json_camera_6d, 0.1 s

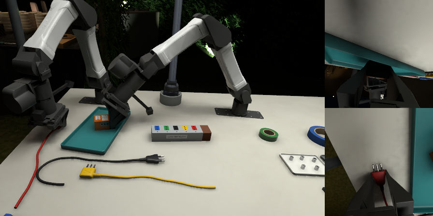R -363 54 763, -6 81 59, 99 11 -4, 34. L -180 53 776, -68 72 14, 26 42 -87, 50. Camera 423, 5 -89 -45
{"right": {"position": [-0.363, 0.054, 0.763], "rotation": [0.093, -0.581, 0.808, 0.994, 0.107, -0.038], "gripper": 0.034}, "left": {"position": [-0.180, 0.053, 0.776], "rotation": [0.680, 0.557, 0.477, 0.265, 0.421, -0.868], "gripper": 0.050}}

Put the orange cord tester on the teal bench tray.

{"right": {"position": [-0.370, 0.052, 0.763], "rotation": [0.095, -0.580, 0.809, 0.990, 0.137, -0.018], "gripper": 0.053}, "left": {"position": [-0.180, 0.053, 0.775], "rotation": [0.675, 0.560, 0.480, 0.273, 0.414, -0.868], "gripper": 0.067}}
